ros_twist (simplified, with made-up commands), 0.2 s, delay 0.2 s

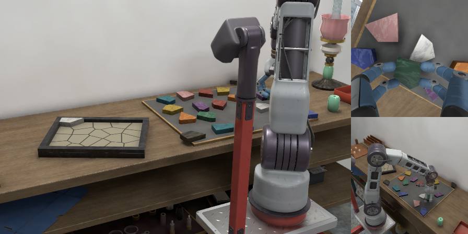R 669 -238 48, 0 0 -100, 79 61 0, 44, tips 19 -32 133, 18 28 130, -18 26 130, -18 -28 131. Camera -587 785 620, 83 -41 -38, -44 -90 1

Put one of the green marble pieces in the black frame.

twist: {linear: {x: 0.012, y: 0.231, z: 0.001}, angular: {x: 0.00, y: 0.00, z: -0.27}}
gripper: {position: 0.029}
thumb: {thumb_x: 0.000, thumb_y: 0.000, thumb_z: 0.000}
index: {index_x: 0.000, index_y: 0.000, index_z: 0.000}
middle: {middle_x: 0.000, middle_y: 0.000, middle_z: 0.000}
ring: {ring_x: 0.000, ring_y: 0.000, ring_z: 0.000}
